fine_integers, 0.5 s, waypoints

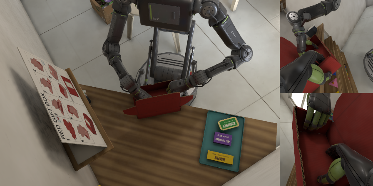R 490 -7 857, 2 1 -100, 34 94 2, 79, tips 14 0 124, 21 94 126, 4 94 126, -13 94 122, -27 96 107. L 384 125 875, 3 -9 -100, -26 96 -9, 19, tips 17 -34 123, 21 -69 126, 4 -67 125, -13 -64 121, -27 -64 109. Base. Camera 1025 225 2315, -37 -19 -91, -25 96 -9
49039,-662,85703,5387,30754,188,7890,1433,-14,12415,2099,9388,12560,433,9362,12551,-1277,9448,12158,-2729,9562,10663,38401,12482,87460,-4118,30967,-1389,1902,1689,-3383,12310,2078,-6875,12581,406,-6696,12516,-1287,-6358,12113,-2715,-6381,10930,0,0,0

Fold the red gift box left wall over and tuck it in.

49007,-684,85599,5410,30768,179,7756,1488,97,12433,2099,9322,12557,407,9382,12567,-1272,9467,12156,-2740,9600,10713,38388,12625,87676,-3589,30933,-2085,0,1717,-5963,11191,1987,-4775,11874,400,-5763,12195,-1178,-6061,12091,-2714,-6179,10930,7,-7,-4
